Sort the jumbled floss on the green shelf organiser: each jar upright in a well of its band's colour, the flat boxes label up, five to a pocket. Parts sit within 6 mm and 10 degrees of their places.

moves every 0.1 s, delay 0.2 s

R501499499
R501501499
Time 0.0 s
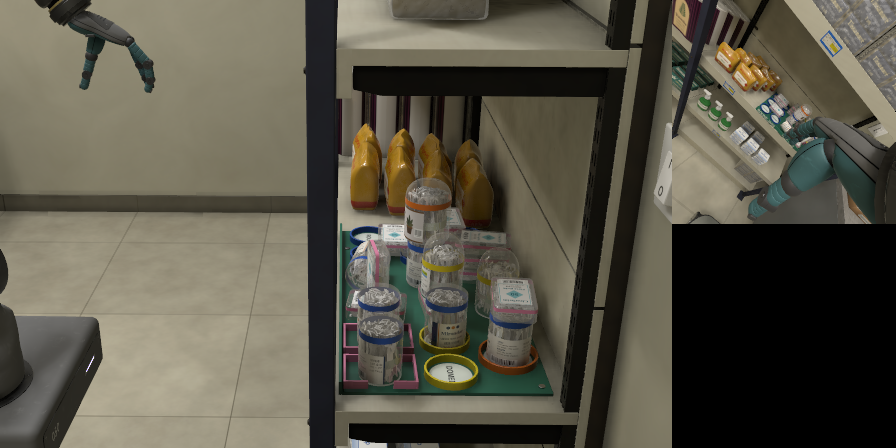C524 R416585579500600500600500497080t513490603i518589604m503590605e366560506

R501507499e500507500
R501515498e500515500
R501522498e500522499
R501528499e499524499
R501529499e499524499
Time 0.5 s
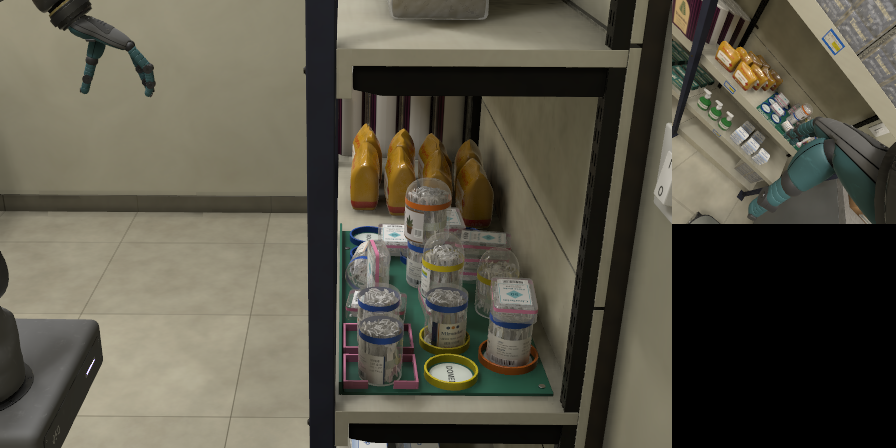C524 R416588580500600500600500497080t513490603i518589604m503590605e365562506

R501527499e500524499
R501524498e500524500
R501523499e500524500
R501523499e500524500
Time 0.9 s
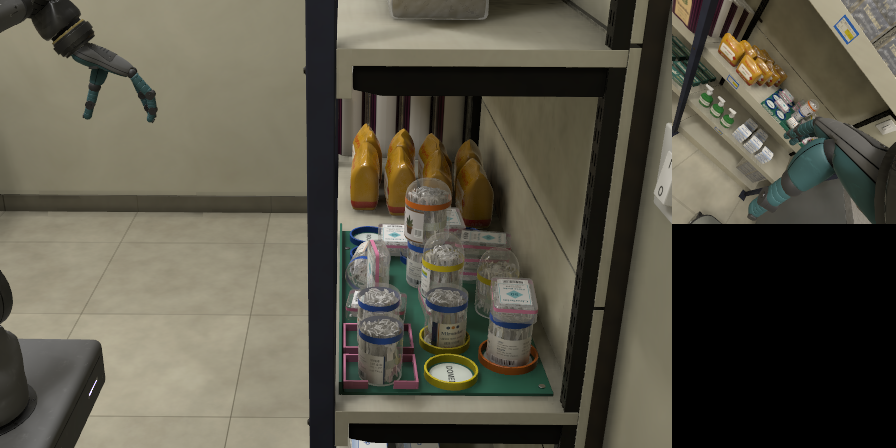C524 R415599580500600500600500497080t513490603i518589604m503590605e365573505

R501522499e500524500
R501522498e500524500
R501522498e500524500
R501523499e500524500
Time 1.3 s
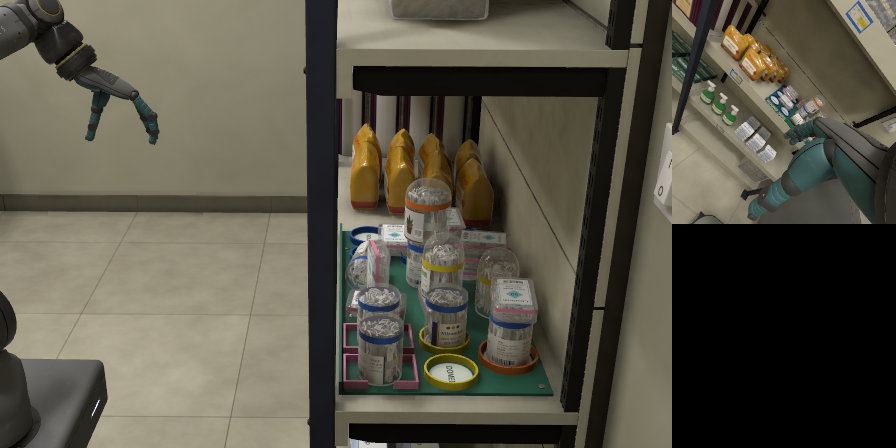C524 R415608580500600500600500497080t513490603i518589604m503590605e365582505

R501522499e501524501
R501517499e501525502
R501510499e501517502
hold
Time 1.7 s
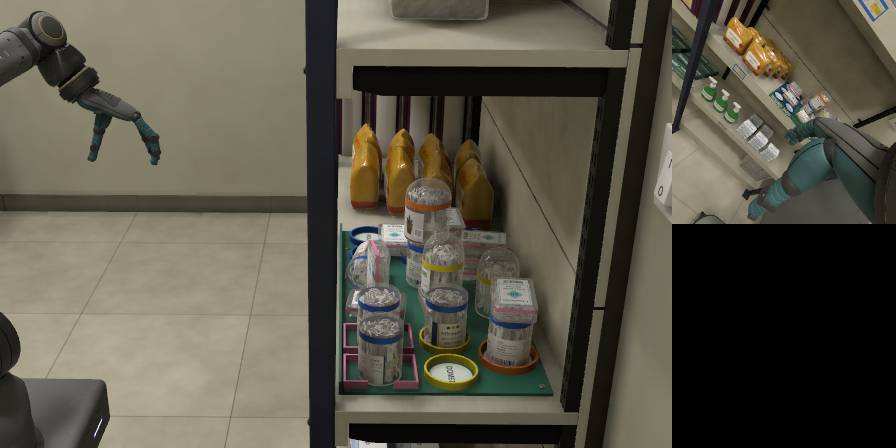C524 R415615579500600500600500497080t513490603i518589604m503590605e365588505

hold
hold
hold
hold
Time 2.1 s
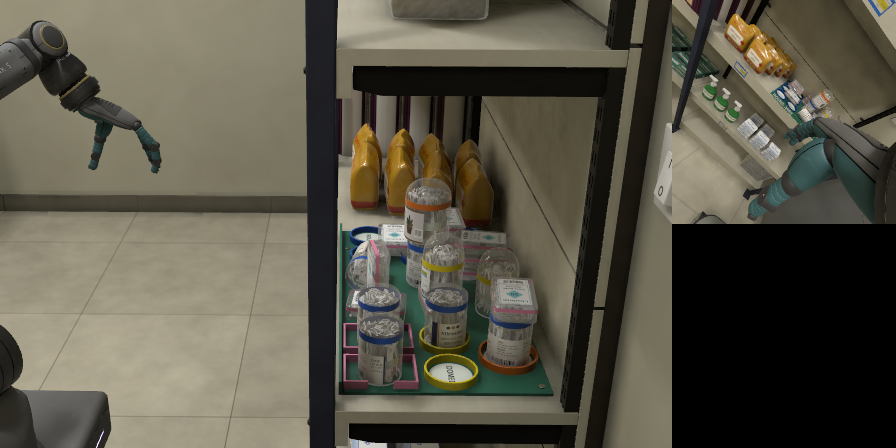C524 R415618580500600500600500497080t513490603i518589604m503590605e366593506

B502503500
B506511500
B511522500
B516532500
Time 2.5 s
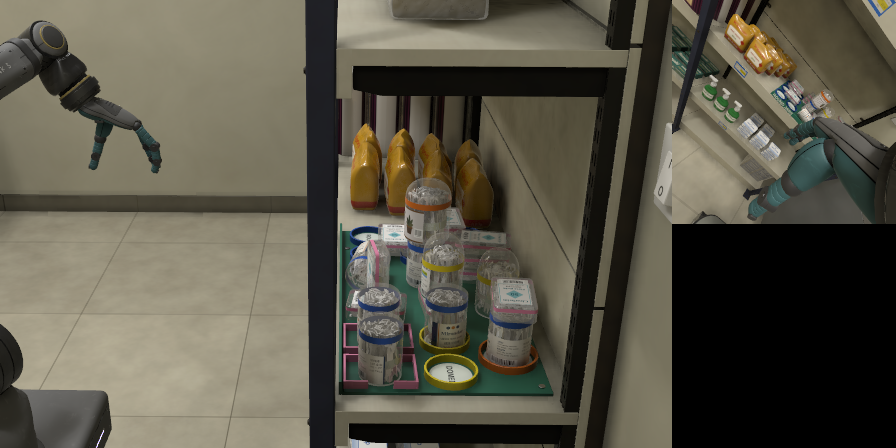C524 R416618580500600500600500497080t513490603i518589604m503590605e366593506

R502500501 B520540500
B524547500
B527554500
B529558500
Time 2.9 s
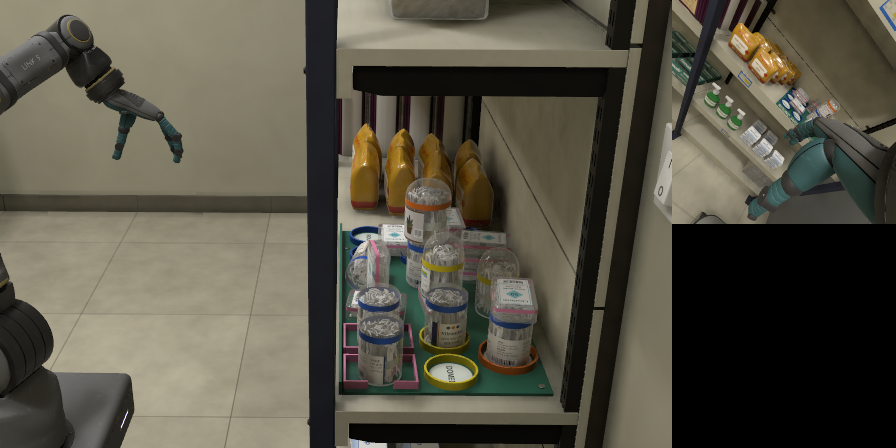C524 R424618594500600500600500497080t513490603i518589604m503590605e372593518

B531561500
B531561500
B530560500
B528557500
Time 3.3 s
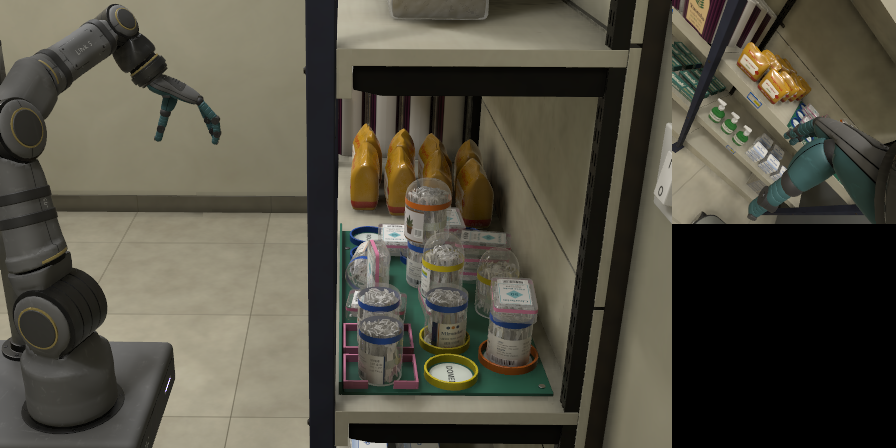C524 R437618619500600500600500497080t513490603i518589604m503590605e385593542

B526552500
B523545500
B519537500
B515528500
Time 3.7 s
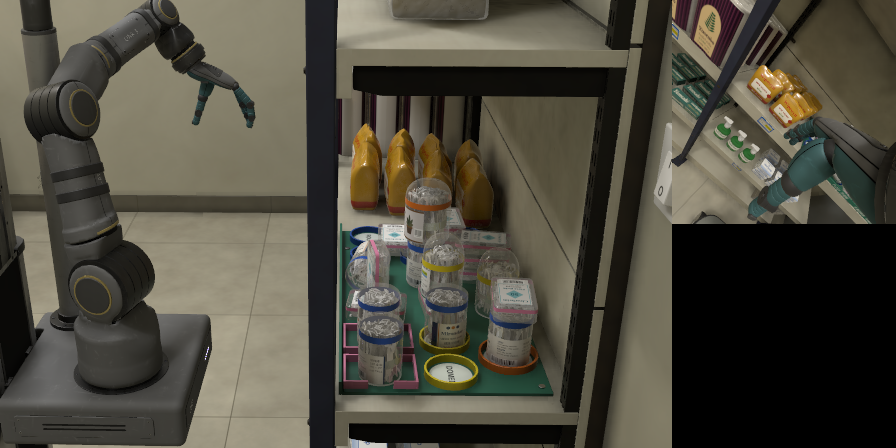C524 R449618642500600500600500497080t513490603i518589604m503590605e398593565

B510519500
hold
hold
hold
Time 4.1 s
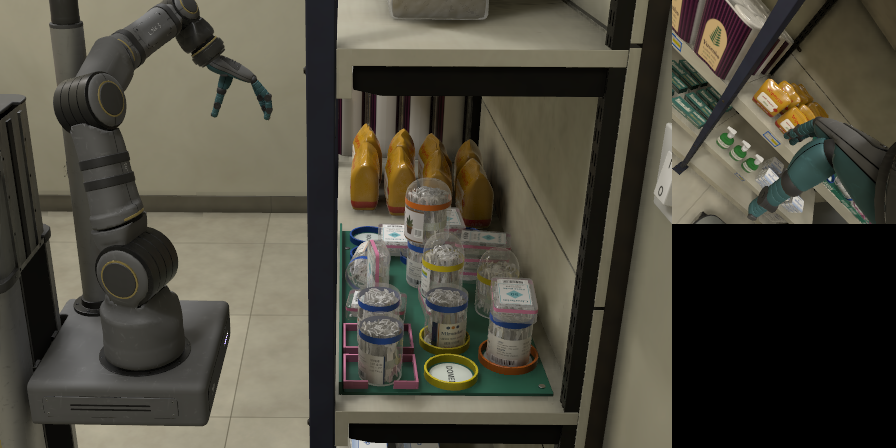C524 R455618652500600500600500497080t513490603i518589604m503590605e405593578

hold
hold
hold
hold
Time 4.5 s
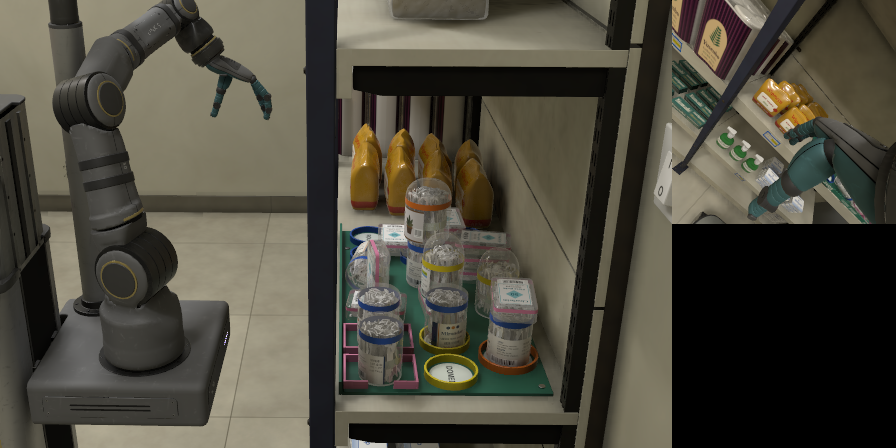C524 R455618652500600500600500497080t513490603i518589604m503590605e405593578

R510498488501500500500t500505501i500495501m500495500
R521497476t500510501i500490501m500489500
R532496463502501500500t500503501i500498501m500499500
R538496456502501500500t500508502i500495501m500497500
R541495451503501499500t500503500i500497500m500497500
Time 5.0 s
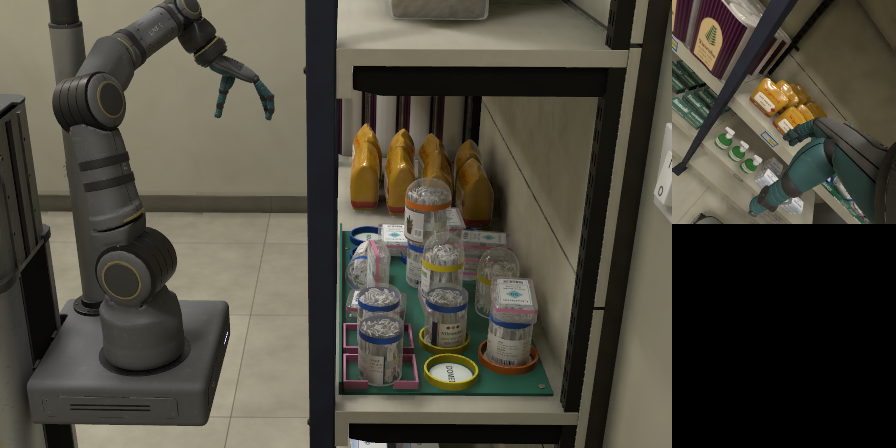C524 R459617647500600501600500497074t513496605i518582606m503583605e405592573

R543496449503502499500i500497500m500495500
R545498449503502499500i500503498m500495500
R546500449503502500500t500500499i500506498
R546503449503501500500i500505498
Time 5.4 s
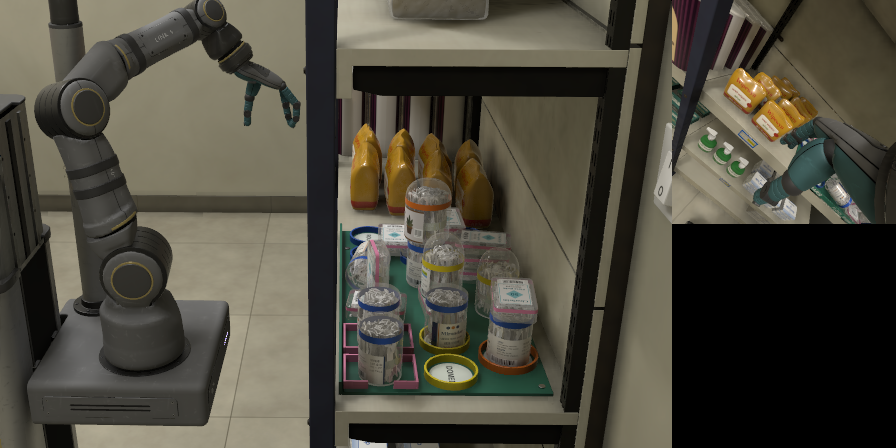C524 R472616632501600504600499496066t513500605i518577607m503581605e400592568

R545507450503501500500i500504498
R545512452503501499500t500504501i500506499m500499500
R545517453503502499500t500509501i500502500m500497500
R545523455t499500500i500503498m500501500
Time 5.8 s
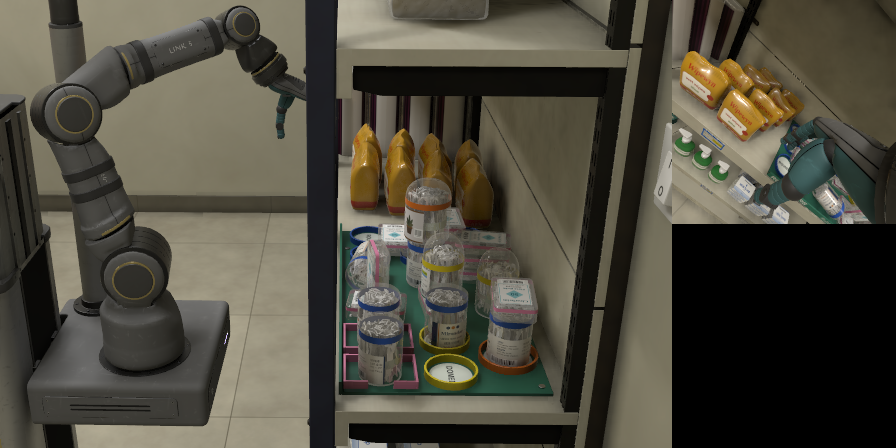C524 R488617614501600508600500495066t513500604i517579607m503578605e399593565

R544527457502501500500t500498499i500500499m500501500
R543531460503501500500t500495499i500501499
R542533461504501500500i500503499
R540535464
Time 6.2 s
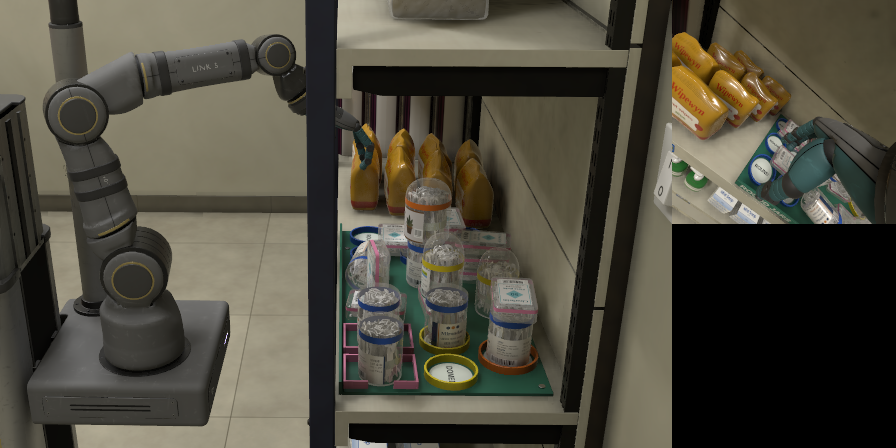C524 R506626596501599512600500493064t513502605i517580607m503578605e406591564

R538534467503501500500
R532530472t500505501i500505499m500498500
R526524477502500499500t500500501i501506498m500500499
R515514486501500499500t500499500i501503498m500501500
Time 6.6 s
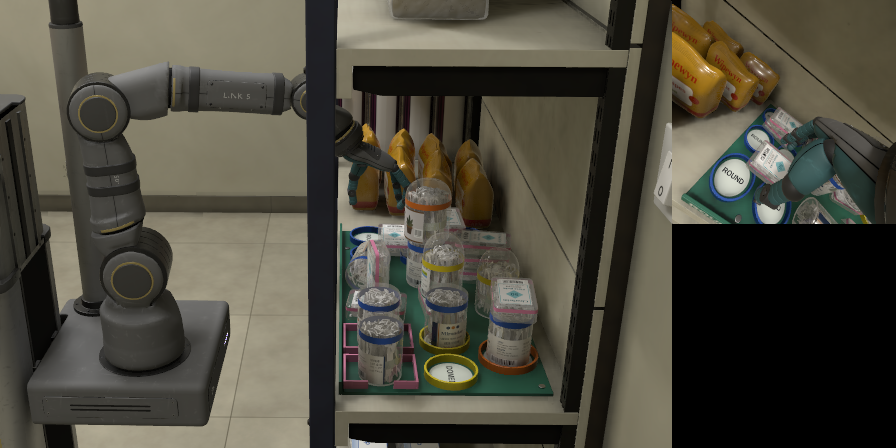C524 R518637584501599515600500492065t513501604i517579607m503578605e414589564

R507507494i500501499m500501500
Ri500501499
hold
Ri500503498
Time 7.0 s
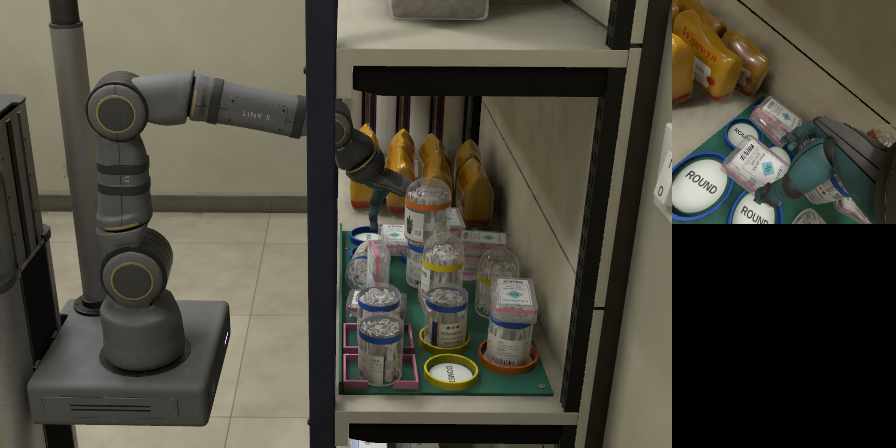C524 R525643578501598517600500492066t513501605i518580607m503579605e420589564

R500499499t500502500i500507498m500499500
R497498498t500508500i500503499m500497500
R495499498500501500500t501513500i500499500m500495500
R496502498t501514500i500495501
R498507499t500501500i500505498m500498500
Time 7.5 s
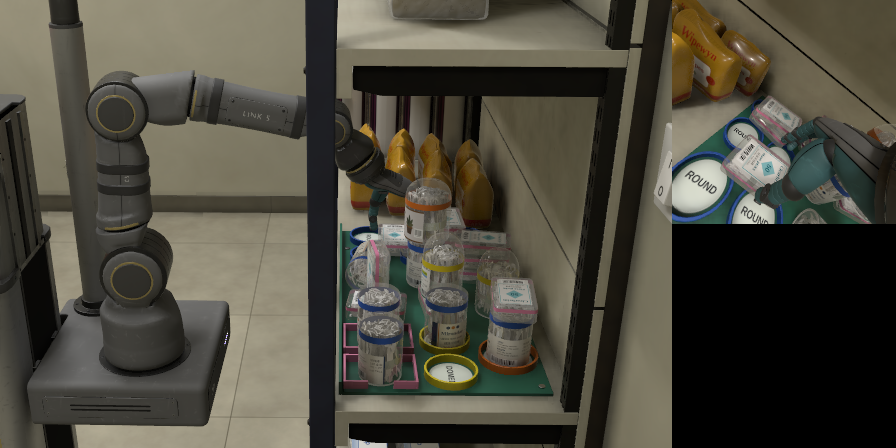C524 R525643578501599517600500492065t513502604i517581607m503578605e420589564

R500511499t499500500i501503498m500495500
R500513499i501500498m500495500
R501511499m500495500
R500509499t500499500i500498498m500501500
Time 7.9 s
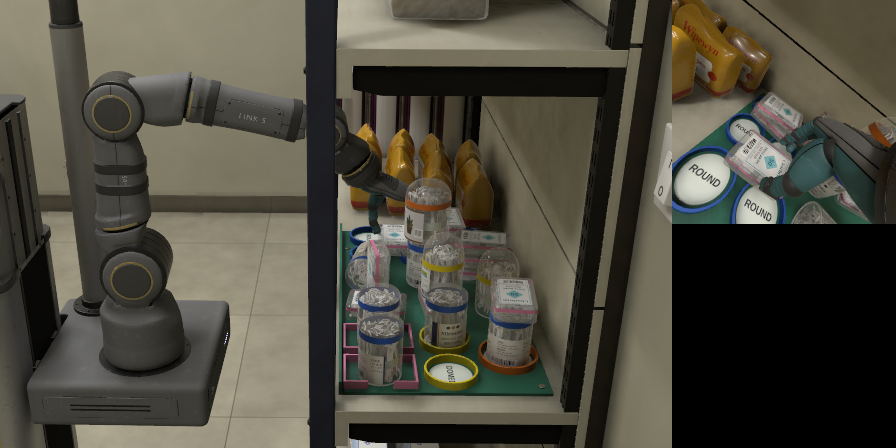C524 R523645578502599517600500491052t513511605i517578607m504573605e419589564

R501506500i500496498
Rt500502500i500503500m500499500
R501496500t500507500i500500501m500496500
R501488500t501513499i500498501m500494500
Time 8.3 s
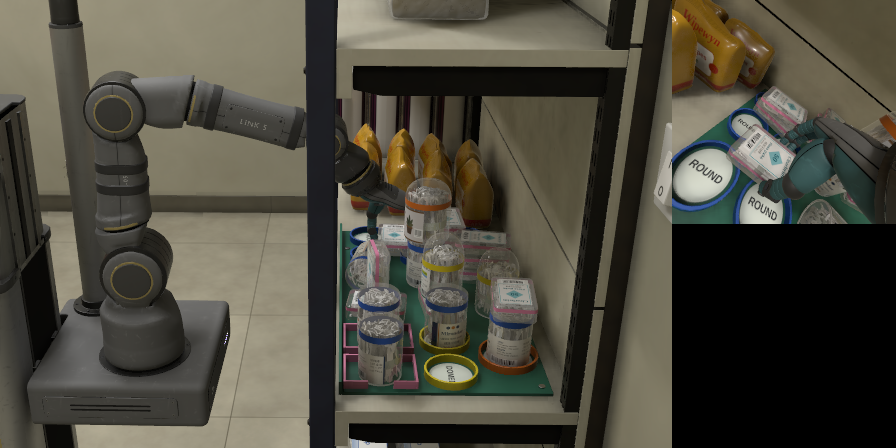C524 R523649578502599517600500491053t513508605i518574606m504573605e419589564

R503477500500499500500t501514498i499494500m500494499
R507468502500498500500m500493499
R516465503501497500500i500494500m500491499
R526469505501497500500t500512499
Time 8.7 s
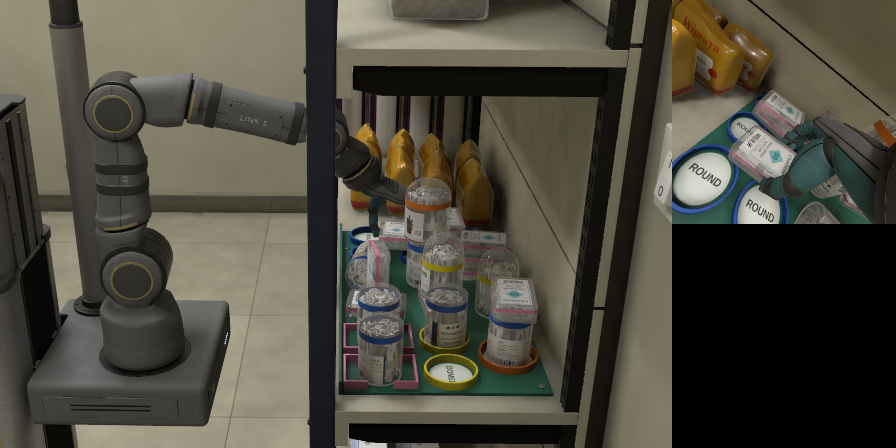C524 R524643578502599517600500492049t513512604i518574606m503573606e419589564

R535479505500497500500
R541489506500496500500
R541500505
R537507504500497500500
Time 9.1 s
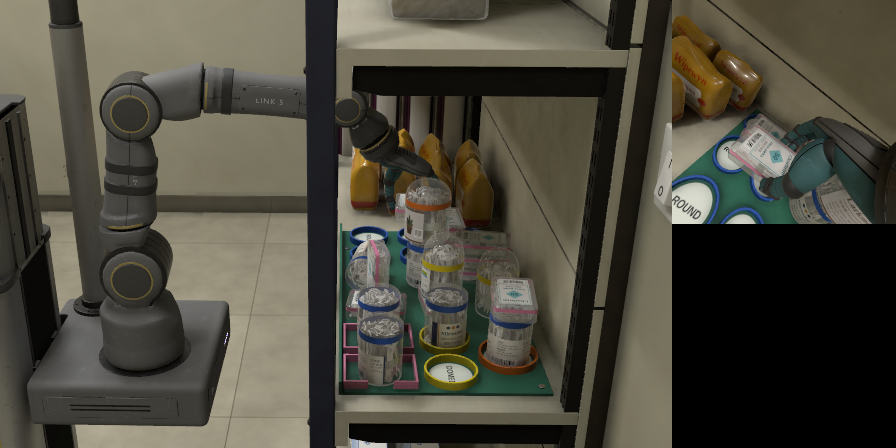C524 R533633580500598517600500496049t513511605i518573606m503572606e431590564

R523508502
R511504501
Rt499513498i500496500
hold
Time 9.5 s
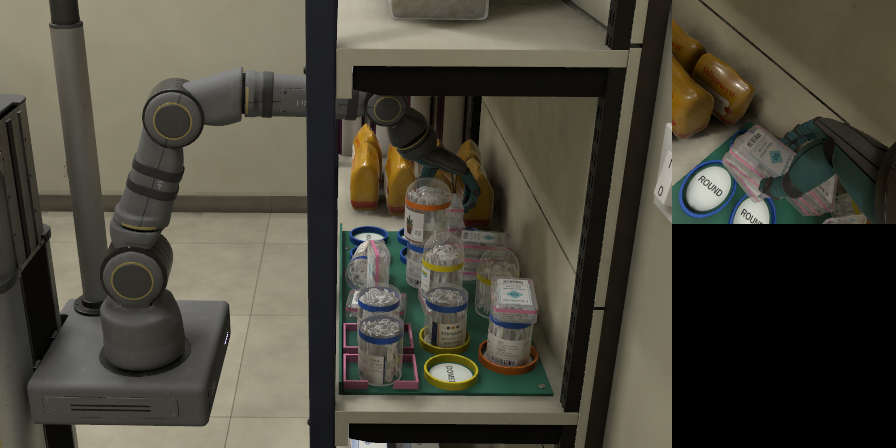C524 R545635581499599517600501499049t513511605i518573606m503572606e441592565

hold
hold
hold
hold
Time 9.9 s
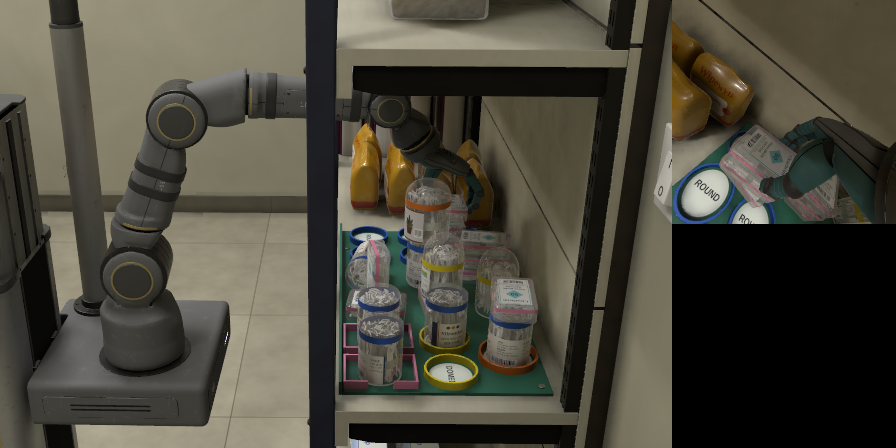C524 R545635581500599517600500499049t513511604i518573606m503573606e441592565

R500499498
hold
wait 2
R499500500505499499500
R499501500509498499500
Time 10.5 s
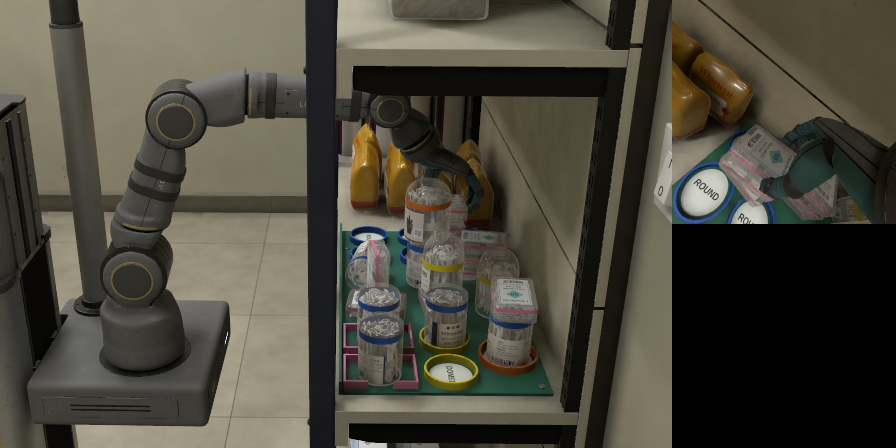C524 R545635581500599517600500499049t513511604i518573606m503573606e441592565

R499502499
R500502499504499500500
R500503500
R500504500t499510499i500496500m501494499
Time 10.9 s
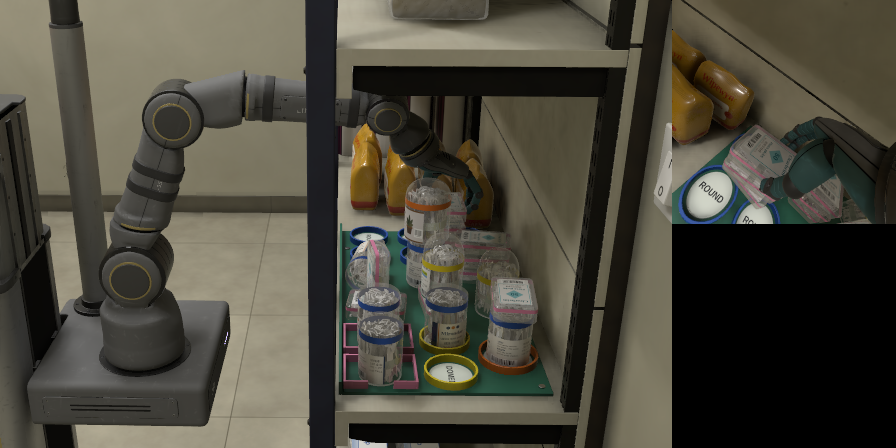C524 R545636581501597525600499501049t513511604i518573606m503573606e440592564

R500504500t500503500i500499500m500498500
Rt500499500i500501500m500501500
R500501499t500499500i500502500m500501500
R500500499t500498500i500502500m500502500
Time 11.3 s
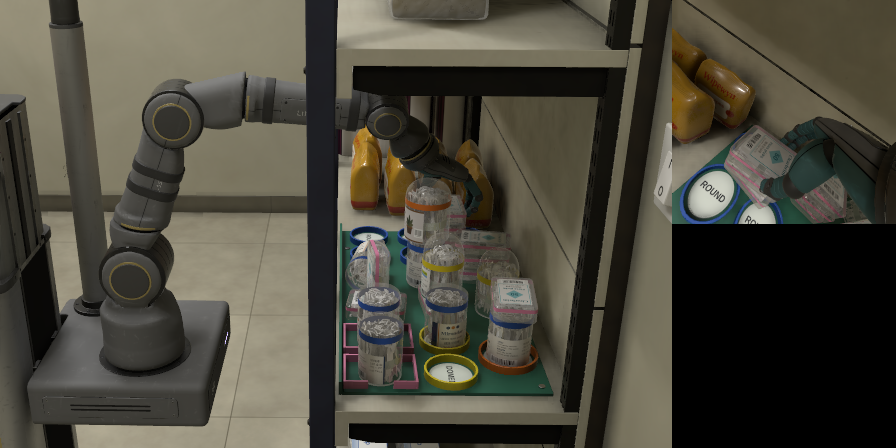C524 R545637581500597525600499501050t512510605i518574606m503573606e440592564

R500497499t500498500i500503500m500502500
R500493498500501500500t500493500i500506500m500506500
R499483492500504498500t500490500i500507500m500506500
R497474483500507496500t500494500i500503500m500501500
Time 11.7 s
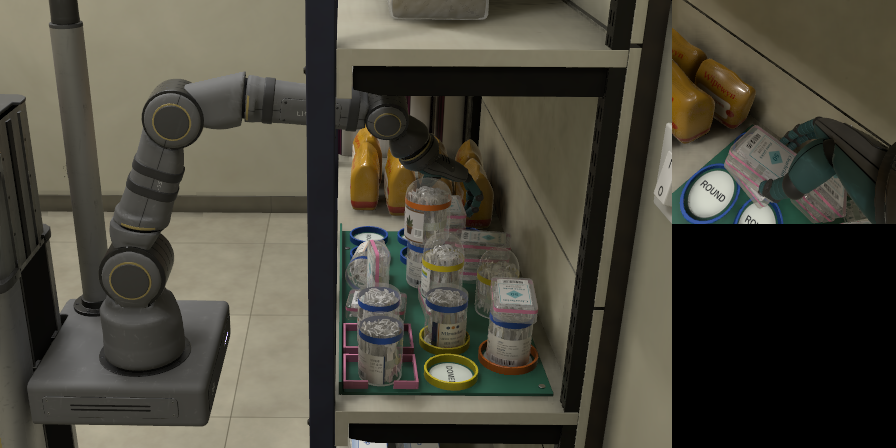C524 R545636581500597525600499501055t512508605i518576606m503575606e440592564

R491465473501511494500t500492500i500506499m500504500
R485462465501513493500i500503500
R479463458501516492500i500502500
R475466453501517492500i500498500
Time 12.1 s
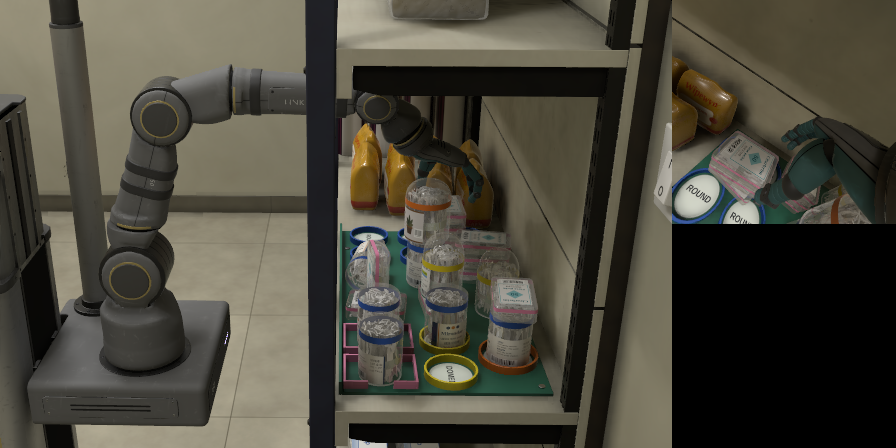C524 R542625573510596525599493489073t512497605i518585605m503581606e433590563

R474472448500519493500
R474479444500520494500
R475489441500520495500
R476498439501521495500
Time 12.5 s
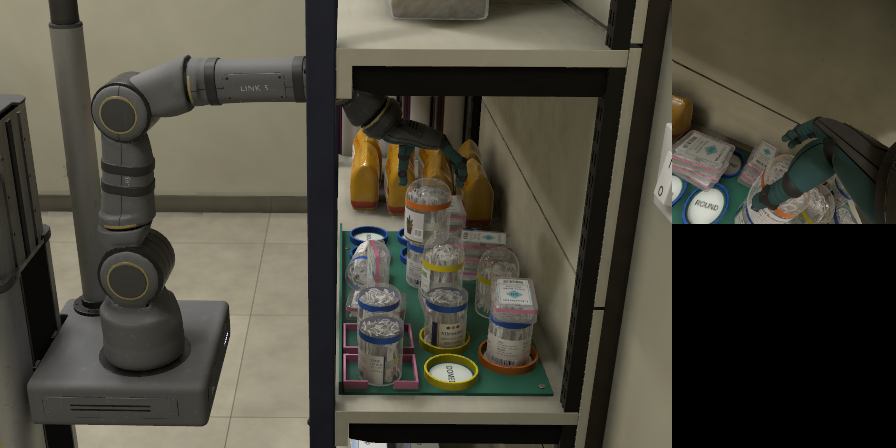C524 R534615557523595523594484470074t512496605i518583606m503583606e423589563

R478506439501521497500
R480511439500521498500
R482515440500520499500
R483518440500520499500
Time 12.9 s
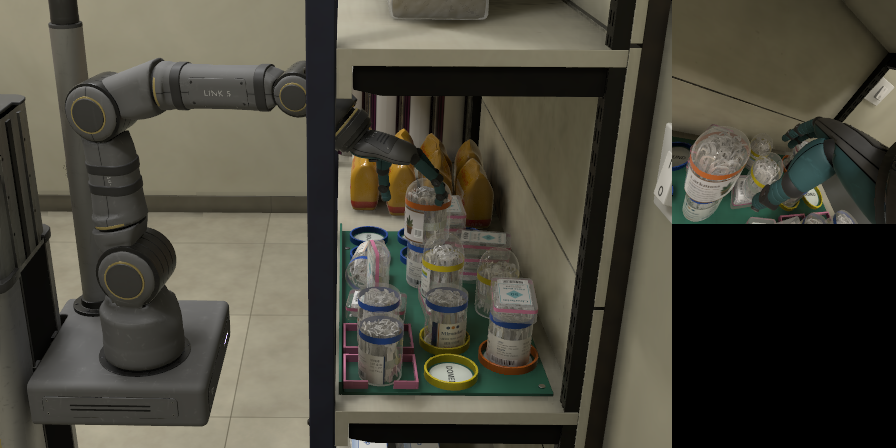C524 R525614535534593516582480446074t512496605i518583606m503583606e414589564

R484520440501519499500
R484522440501519499500
R485523442500517500500
R487522446500516500500
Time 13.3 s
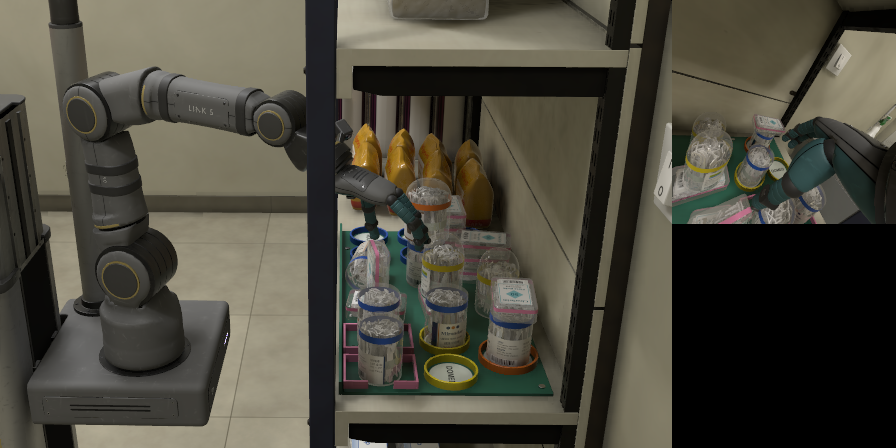C524 R518622510539592507563479425074t512496605i518583606m503583606e414589564

R489520452500513500500
R491517461500511500500
R494511475
hold
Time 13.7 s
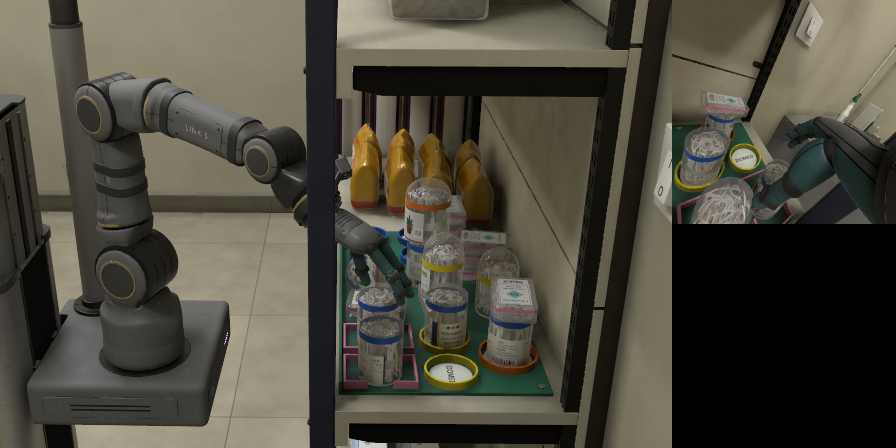C524 R514629494539592502551480416074t512496605i518583606m503583606e418589562

hold
hold
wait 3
R501500501
hold
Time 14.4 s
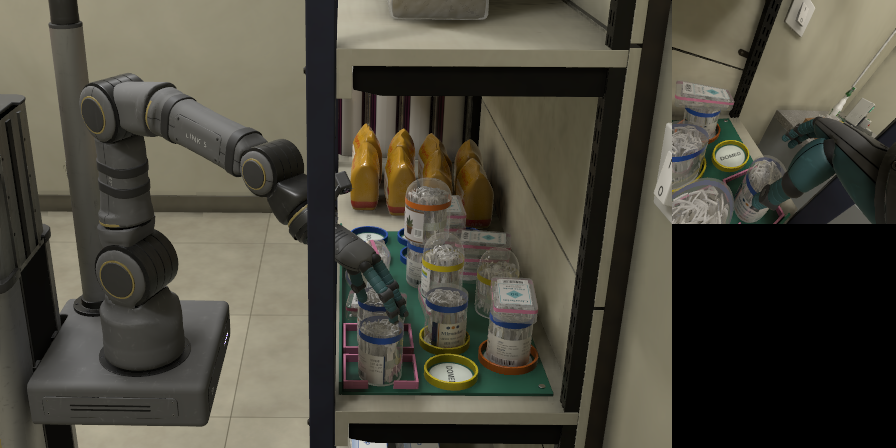C524 R512631490539592500547479414074t512496605i518583606m503583606e420589561

hold
hold
R502508498
R502517497t500502500i500498500m500498500
R502523497t500508500i500492500m500493500
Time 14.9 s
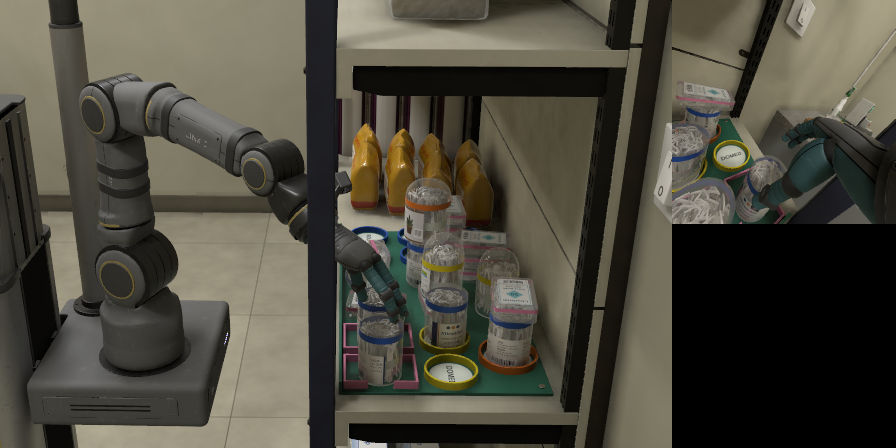C524 R512631490539592500547479414074t512496605i518583606m503583606e420589561

R501523499t500511500i500489500m500489500
R501518500t500510500i500489500m500489500
R500511500t500499500i500501500m500500499
R500505499t500504500i500498500m500499499
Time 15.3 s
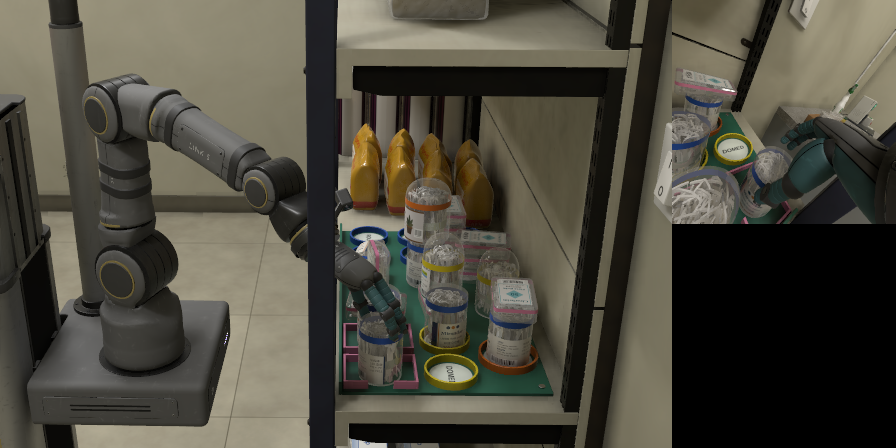C524 R513638489539592500547479414062t512502605i518576606m503577606e421589561

R500503499t500510500i500494500m500498500
Rt501515499i499490499m500495499
Rm500496500
R501500500t501513498i499490499m500495499
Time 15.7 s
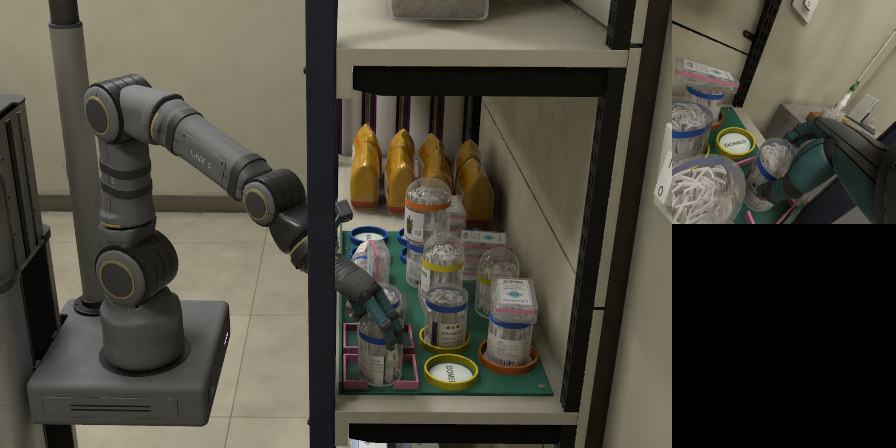C524 R513641489539592500547480414053t512507605i518573606m503572605e421589560

R501499500
R501493500t500513499i500490500
R501484500
R501468503499498499500
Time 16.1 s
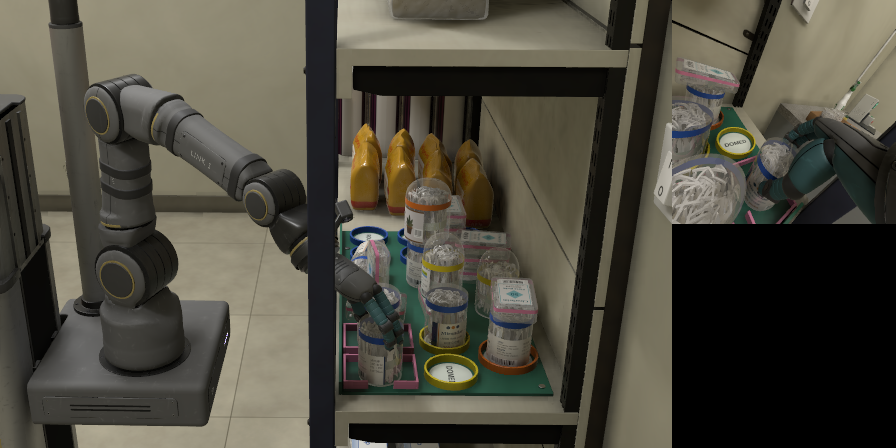C524 R513641489539592500547480414051t513507604i517572605m503571605e421589560

R501456507499495500500
R501448517499492500500
R501448527499490500500
R500454540499489500500
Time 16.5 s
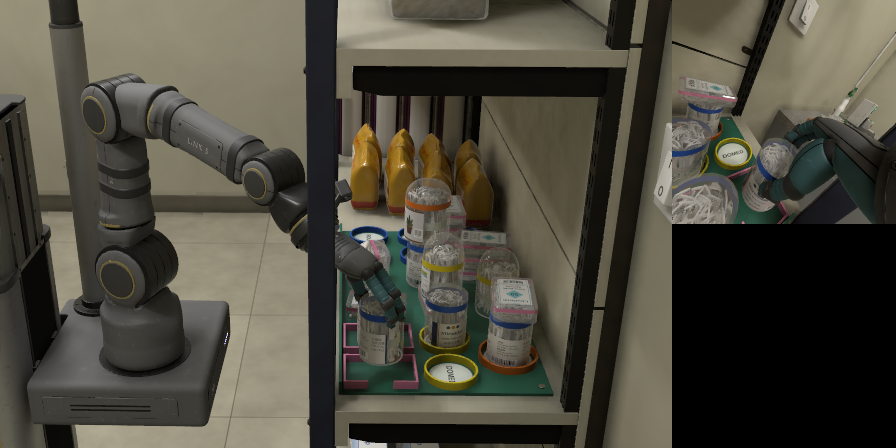C524 R513629491539592500550479416051t512507604i518571605m503571605e419589562

R500463550500488500500
R500474558500486500500
R499482562501485500500
R499489564501485500500
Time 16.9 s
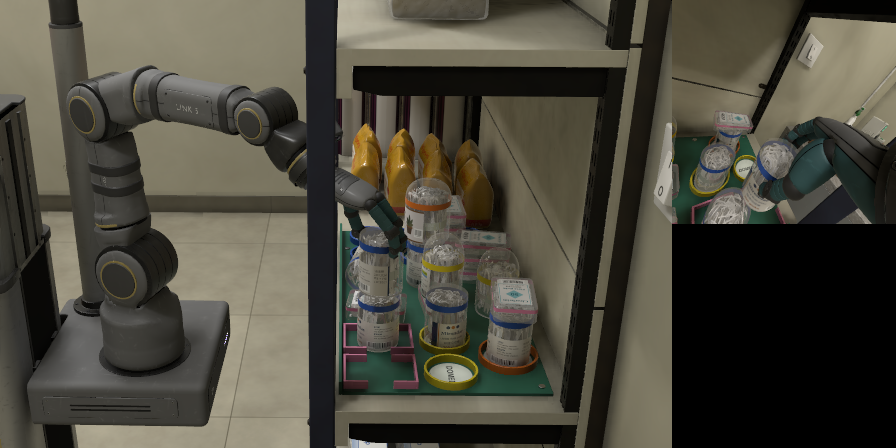C524 R513614503539592504560478423051t512507604i518571605m503571605e414589564

R499494564501485500500
R500500565501484500500
R500505564501484500500
R500511564501484500500
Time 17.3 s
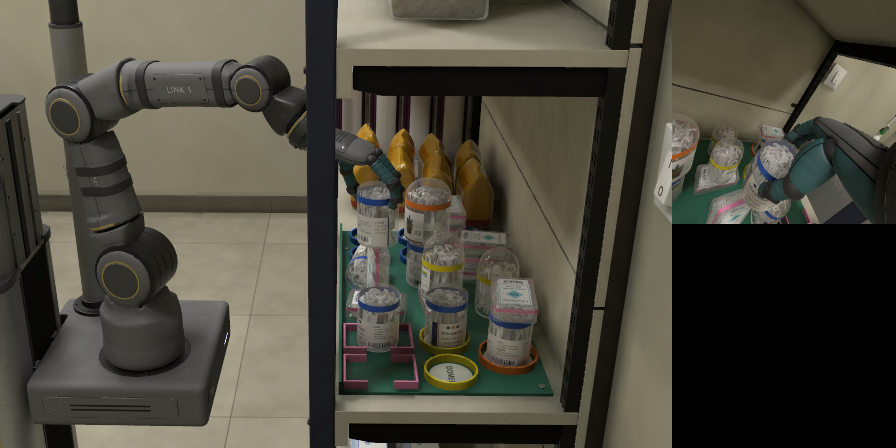C524 R513609527538592512573478436051t512507604i518571605m503571605e405591567

R500517562501485501500
R501523560501485501500
R502528557501486501500
R503535550501487500500t502514499
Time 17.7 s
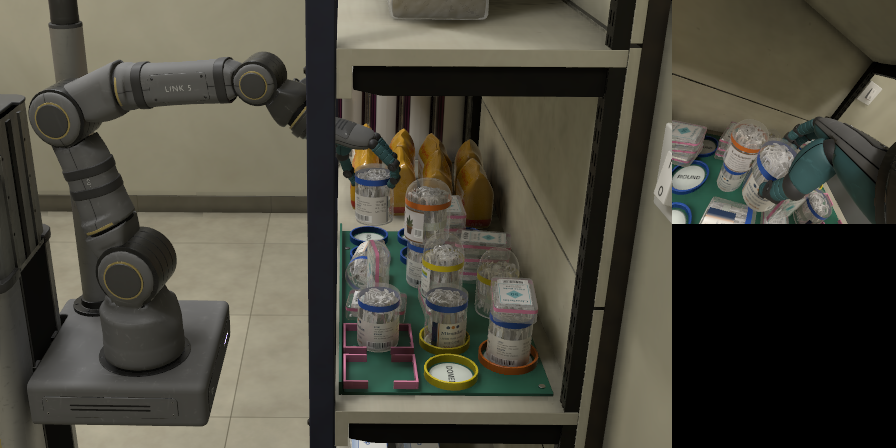C524 R513613554534592520586478453051t512507604i518571605m503571605e398593568

R503540542501488500500
R502543527500490500500
R501541515500492500500
R501527505
